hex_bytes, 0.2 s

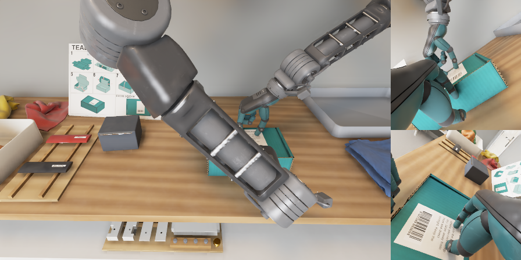R 163 384 564, 1 100 -1, -99 1 12, 14, tips 15 27 124, 15 68 125, 6 44 74, -10 40 66. L 162 416 424, 1 88 47, -3 47 -88, 12, tips 15 -28 124, 15 -66 125, 7 -43 74, -10 -40 66. Base. Camera 471, -1 55 83, 100 1 0

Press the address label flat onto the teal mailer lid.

800800800800800800FEA80C8507E781879B7E68018017E28008007DF7FF7E28557E27FD80BE13800800800800800800800800800800800800800800800
